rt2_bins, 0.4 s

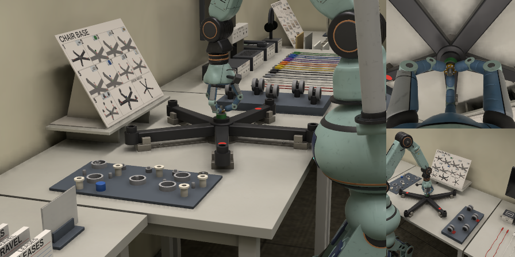R 376 -111 88, -3 -2 -100, 92 40 -4, 20, tips 0 -18 132, 15 8 131, -16 9 131. Base. Camera -206 1663 582, 34 -90 -28, -94 -35 -2

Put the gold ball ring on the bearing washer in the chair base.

0 128 128 127 128 128 128 202 128 116 133 140 135 134 115 136 135 128 128 128
